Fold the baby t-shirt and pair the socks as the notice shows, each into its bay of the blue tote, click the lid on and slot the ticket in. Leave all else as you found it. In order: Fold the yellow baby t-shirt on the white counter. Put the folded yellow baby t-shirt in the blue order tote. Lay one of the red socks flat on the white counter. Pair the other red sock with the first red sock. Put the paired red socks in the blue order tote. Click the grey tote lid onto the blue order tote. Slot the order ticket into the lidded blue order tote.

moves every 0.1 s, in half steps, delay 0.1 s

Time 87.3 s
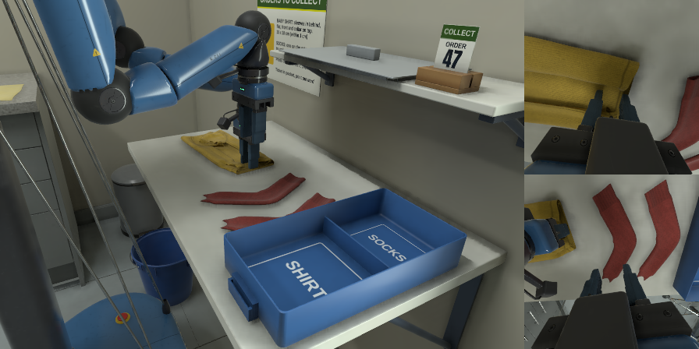C526 R496572447499600500558501418039e435535400 L493605485501600500556499417031e415527487

L500506500
L500506500
L500506500
L498506500
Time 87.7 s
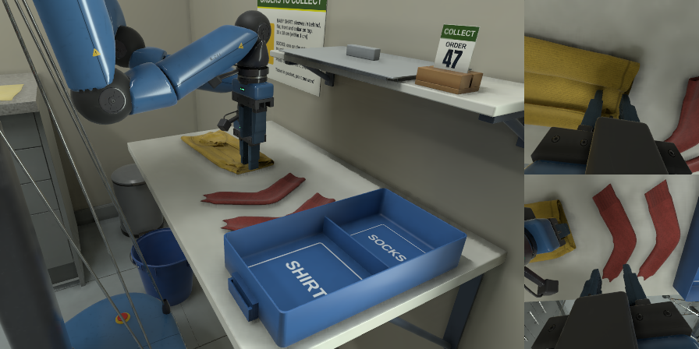C526 R496572447499600500558501418039e435535400 L493606485501600499556499417031e416526487

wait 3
L498504500
hold
L498506500500500500496
hold
L498504500
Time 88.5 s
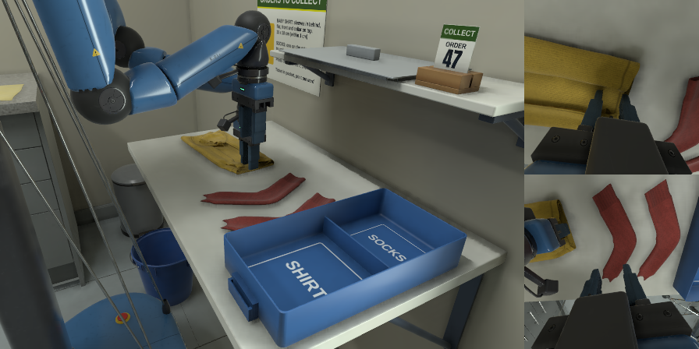C526 R496572447499600500558501418039e435535400 L493606485501600499556499417031e416527487

hold
hold
L498506500
L498506500500500502496
L498506502
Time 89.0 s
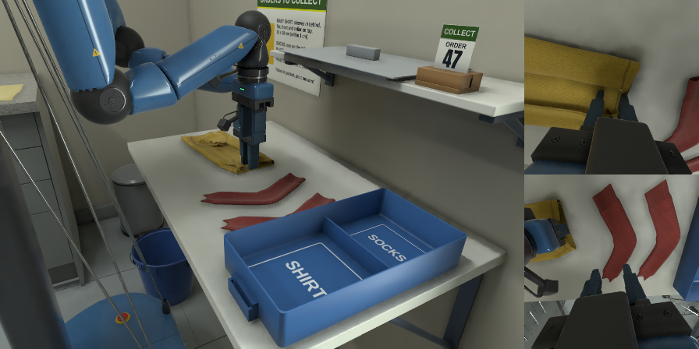C526 R496572447499600500558501418039e435535400 L493606485501600499556499417027e416527487

L496506504500500500496
hold
L494506505500500500496
L494506505
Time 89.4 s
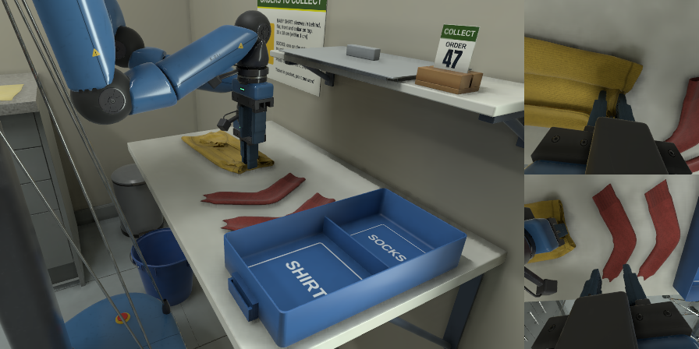C526 R496572447499600500558501418039e435535400 L493606485501600499556499417020e415527487

L494506505500500502496
L494508505
L494508505500500502497
L493506507
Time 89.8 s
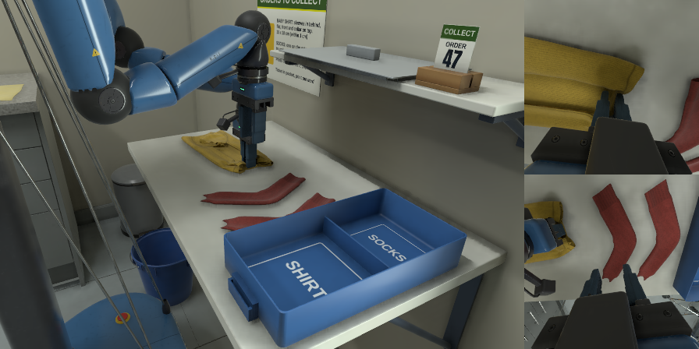C526 R496572447499600500558501418039e435535400 L493606486501600499556499417012e415527488

L493506507500500500497
hold
L494508505
L494506505
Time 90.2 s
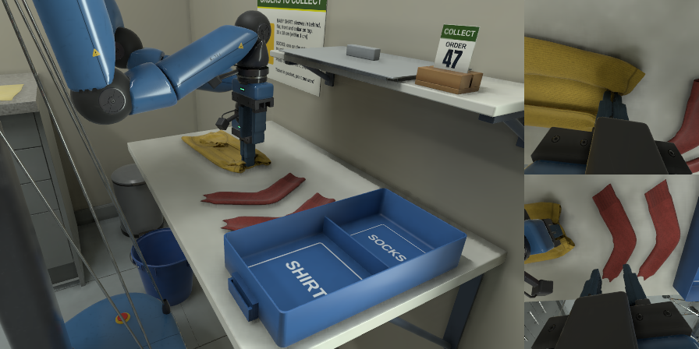C526 R496572447499600500558501418039e435535400 L492606487501600499556499417006e414527488

hold
L496508502502500502490
hold
hold
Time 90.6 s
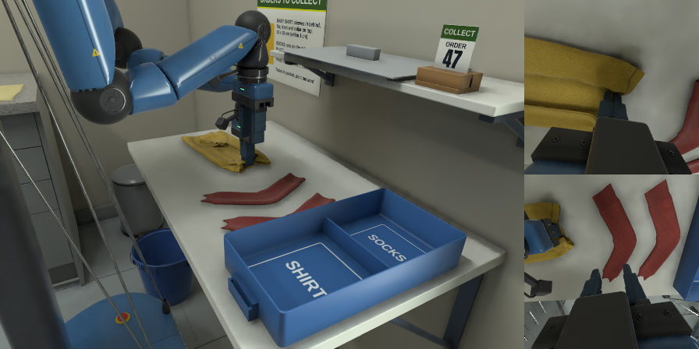C526 R496572447499600500558501418039e435535400 L492606488501600500556499417004e414527488

hold
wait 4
L493502507498500500500
L489496511
L487490514
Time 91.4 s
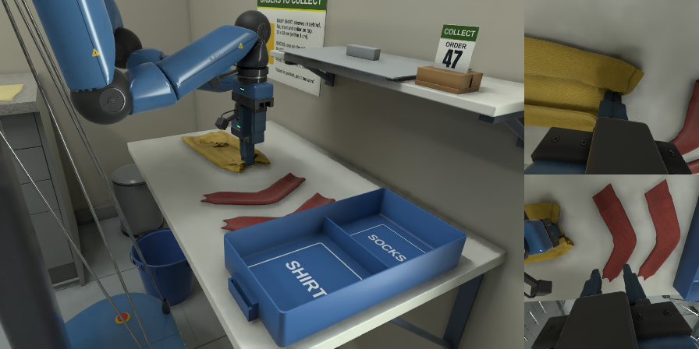C526 R496572447499600500558501418039e435535400 L491606488501600499556499417004e413528488

L487486514498498500500
L488484516498498498500
L488484516498500498500
L488482517498500498500
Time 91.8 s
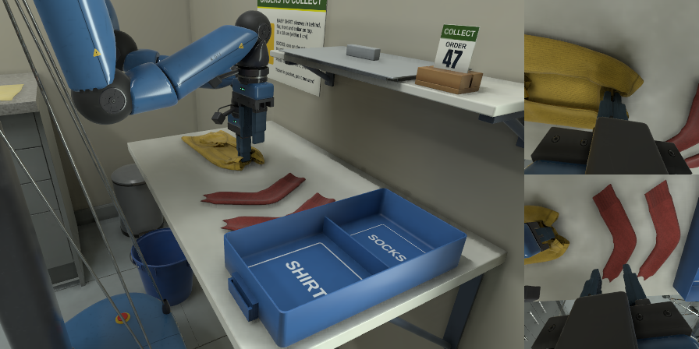C526 R496572447499600500558501418039e435535400 L489604491502600498557497418004e409529490

L488480519
L486480520498500498500
L484480522496500498500
L482478522496500498500
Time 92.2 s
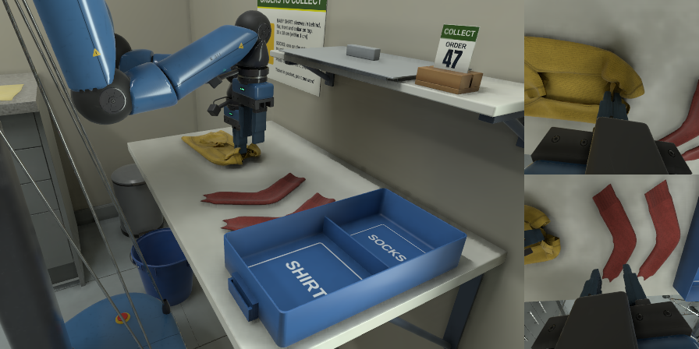C526 R496572447499600500558501418039e435535400 L486599495503600496557495418004e405531491

L482476522496498498500
L483474524496500498500
L483470526494500497500
L483468526493500495500
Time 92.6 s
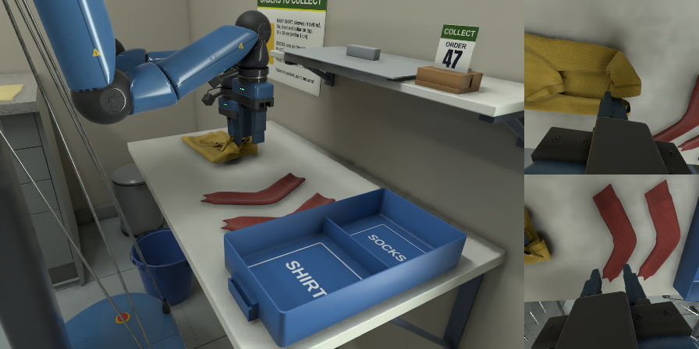C526 R496572447499600500558501418039e435535400 L482594501505600493557491418004e401532492

L479468527493500495500
L479468529494500497500
L479470531494500497500
L479478529493500495500
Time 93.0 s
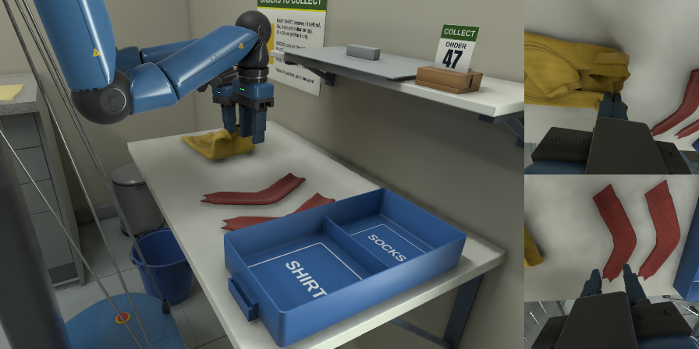C526 R496572447499600500558501418039e435535400 L478587507508599487556485419004e396533494

L479486527491500495500
L481494526491500495500
L483500526491500493500
L488502516493500495500
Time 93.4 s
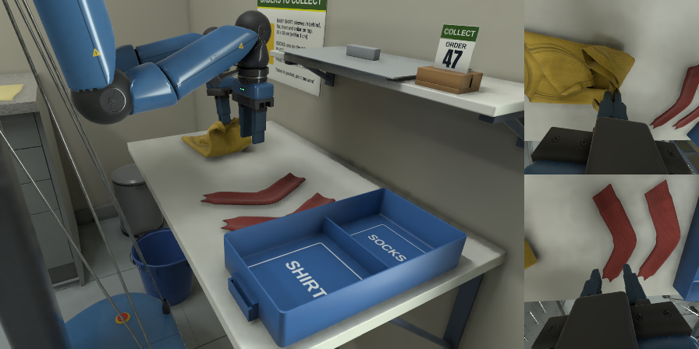C526 R496572447499600500558501418039e435535400 L474583513512597481555478420004e392534495

hold
L500500500
hold
hold
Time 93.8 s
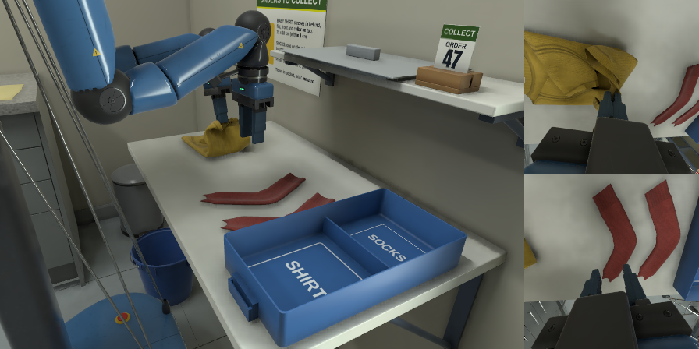C526 R496572447499600500558501418039e435535400 L472584515514597479555474420004e391534495

hold
L495502507498498498500
L489504513496498496500
L488506516494500497500
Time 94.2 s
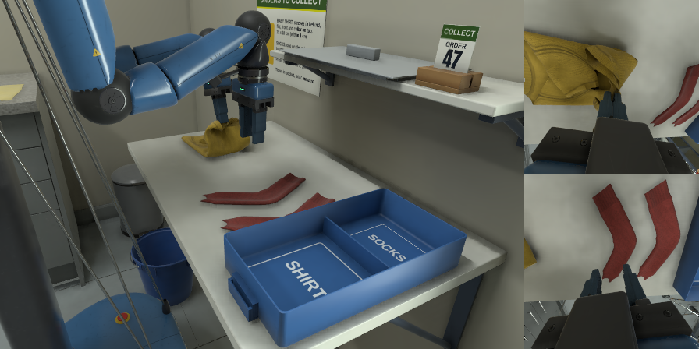C526 R496572447499600500558501418039e435535400 L472584516515596478555474421004e391534495

L486508516494500497500
L484510516493500495500
L482512518493500495500
L484512518491500495500
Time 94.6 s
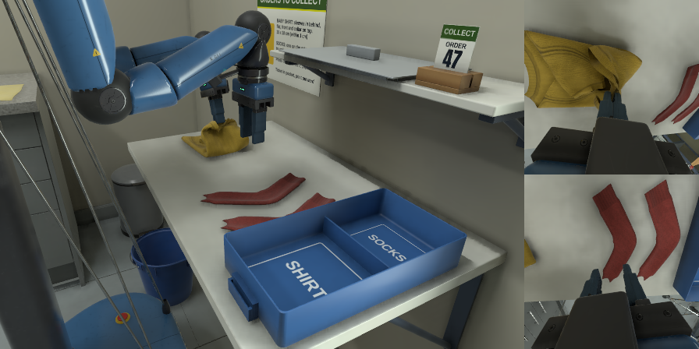C526 R496572447499600500558501418039e435535400 L469586519518595474554468422004e389534495

L486514520491500493500
L484516520489500493500
L484520518489500493500
L488520517491500493500
